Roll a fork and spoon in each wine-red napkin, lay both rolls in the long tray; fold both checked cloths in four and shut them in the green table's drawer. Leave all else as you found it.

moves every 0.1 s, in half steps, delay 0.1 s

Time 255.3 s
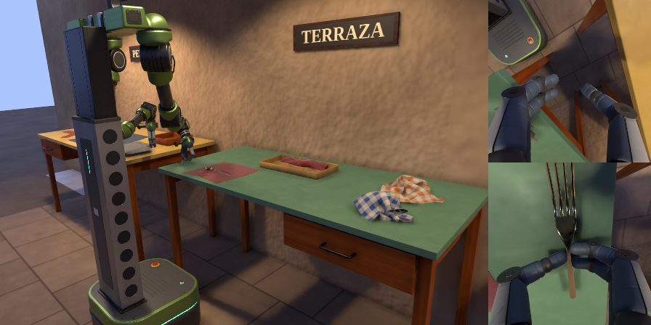C515 R418634769500600502433499574003t500489629i512509630m488509630e412559697 L360612794500600500480500598034t500526646i512475647m488475646e332580700

hold
hold
hold
hold
R501496496501496499500
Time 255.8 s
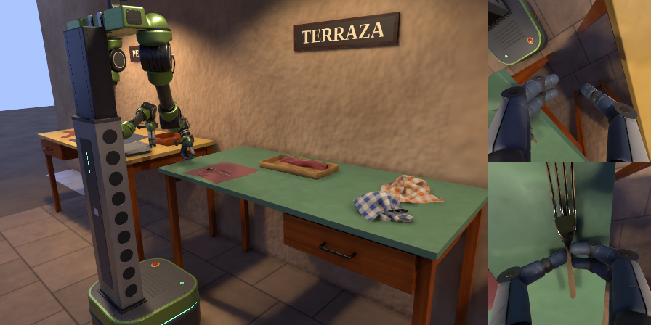C515 R418633769499600503432497573003t500489629i512509630m488509630e412561696 L360612794500600500480500598034t500526646i512475647m488475646e332580700

R504496493501492499500
R506494489504484499500
R508492483504476499500
R511490477506466497500
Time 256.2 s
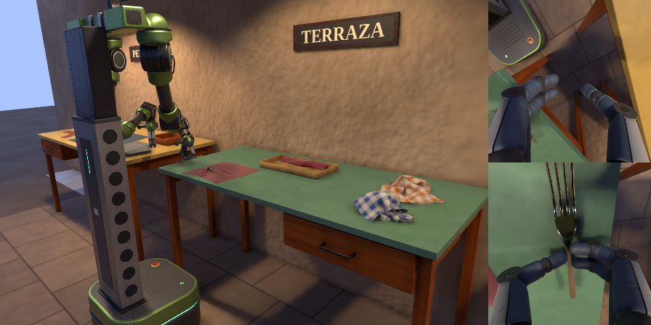C515 R419633768500600504428497570003t500489629i512509630m488509630e412562694 L360612794500600500480500598034t500526646i512475647m488475646e332580700

R514488474506460497500
R514488472503454497500
R515488470503454497500
R515490470500452497500
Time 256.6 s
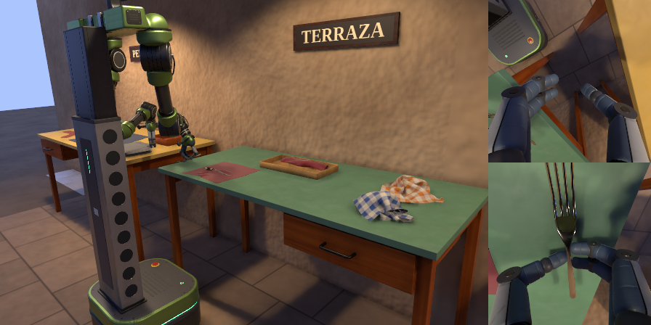C515 R421631765500600506415496552003t500489629i512509630m488509630e412568685 L360612794500600500480500598034t500526646i512475647m488475646e332580700

R517490469500454497500
R517490469499454496500
R517490469499454496500
R517492469499452496500
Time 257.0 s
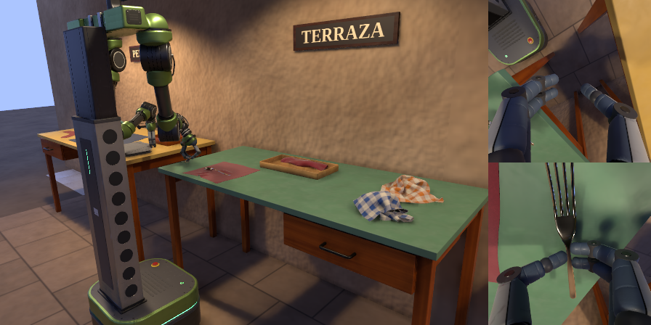C515 R423630760500600506404498528003t500489629i512509630m488509630e413573676 L360612794500600500480500598034t500526646i512475647m488475646e332580700

R518494467497452497500
R518494464497452497500
R518496464499454499500
R518496462499454499500
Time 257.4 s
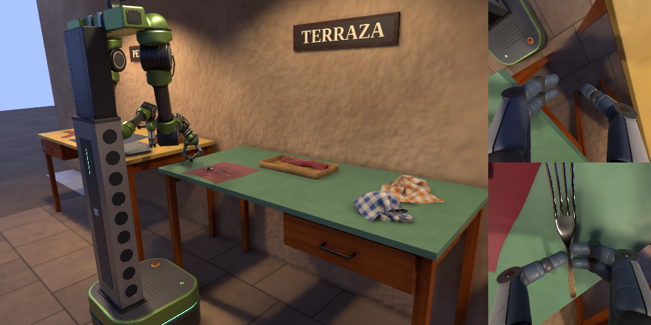C515 R426629755500600504400500501003t500489629i512509630m488509630e414576668 L360612794500600500480500598034t500526646i512475647m488475646e332580700

R519498460499454499500
R518498459499454499500
R518500459499452499500
R517500460499452499500
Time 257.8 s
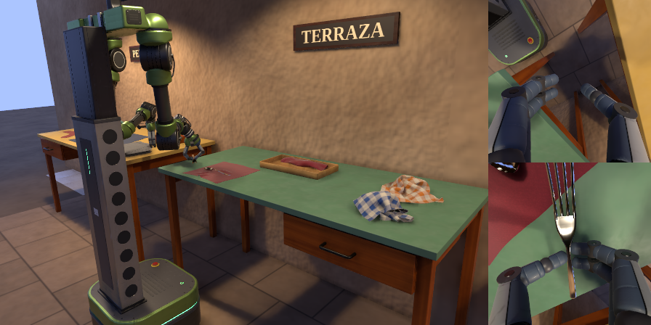C515 R429629749499600503403500475003t500489629i512509630m488509630e415579658 L360612794500600500480500598034t500526646i512475647m488475646e332580700

R519500460499452499500
R517498460499454499500
R518498459499454499500
R518498459499454499500
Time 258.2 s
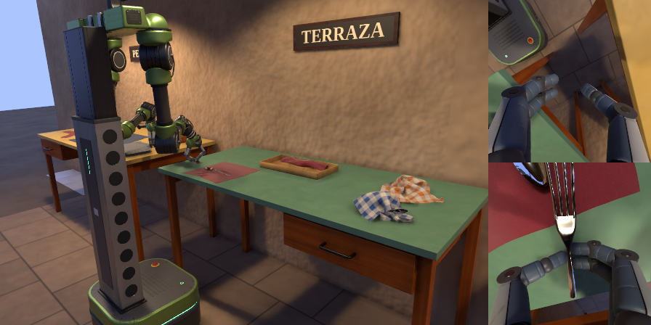C515 R432629743499600502413500451003t500489629i512509630m488509630e416581648 L360612794500600500480500598034t500526646i512475647m488475646e332580700

R518500462499454499500
R515500464499458499500
R514498469499464499500
R511498474499472499500
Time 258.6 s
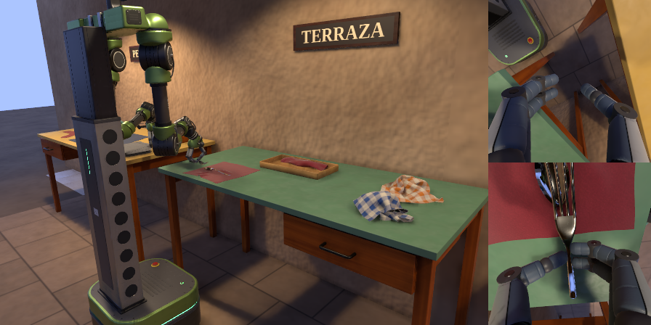C515 R435629737499600501428500430003t500489629i512509630m488509630e416581639 L360612794500600500480500598034t500526646i512475647m488475646e332580700

R507498482499480499500
hold
hold
hold
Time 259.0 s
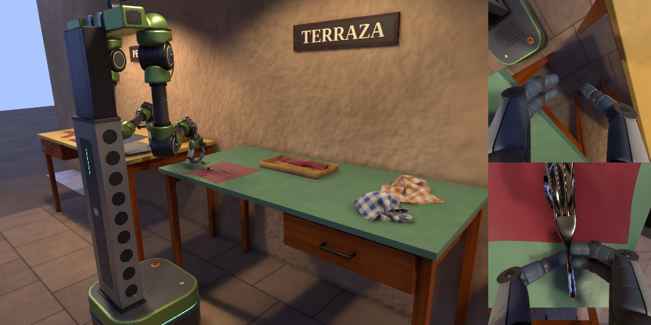C515 R436629734500600500436500423003t500489629i512509630m488509630e416581635 L360612794500600500480500598034t500526646i512475647m488475646e332580700

Rt500504497i500496498m500497499
hold
hold
B500496500
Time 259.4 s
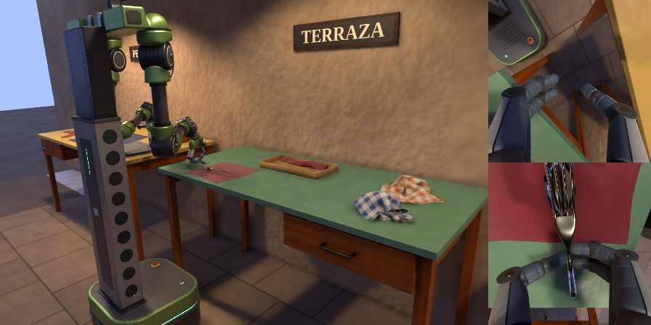C515 R436629734500600500436500423003t500489628i512509630m488509631e416581635 L360612794500600500480500598034t500526646i512475647m488475646e332580700

B500486500
B500470500
B500455500
B500444500
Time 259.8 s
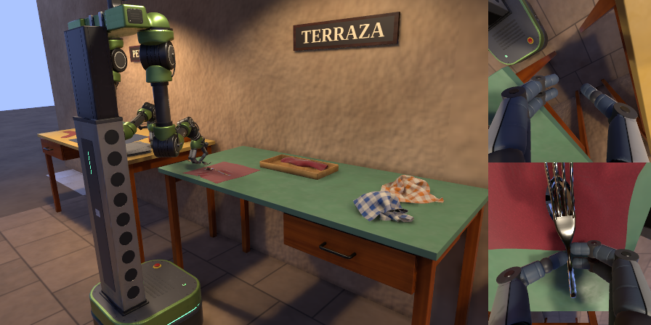C515 R441629730501600499436500423003t500489628i512509630m488509631e420581631 L365613789500600499480501598034t500526646i512475647m488475646e336580696

B500440500
B500440500
B500446500
B500457500
